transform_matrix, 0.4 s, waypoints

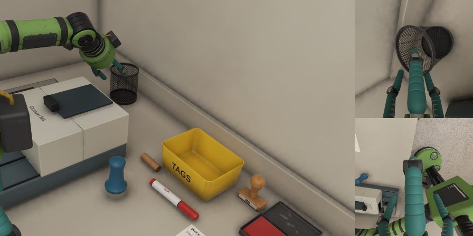R 408 70 299, 0 0 -100, 0 -100 0, 102. L 390 845 82, 24 64 -73, 25 -77 -59, 56. Camera 575 -147 602, 2 83 -55, 99 6 12
right matrix: 1.000 0.001 0.001 0.408 0.001 -1.000 0.001 0.070 0.001 -0.001 -1.000 0.299; gripper: 0.102
left matrix: 0.940 0.246 0.236 0.390 0.042 -0.769 0.637 0.845 0.338 -0.590 -0.734 0.082; gripper: 0.056

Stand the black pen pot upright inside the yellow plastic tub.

right matrix: 1.000 0.001 0.001 0.407 0.001 -1.000 0.001 0.070 0.001 -0.001 -1.000 0.299
left matrix: 0.940 0.247 0.237 0.390 0.041 -0.768 0.639 0.845 0.340 -0.591 -0.732 0.083; gripper: 0.016
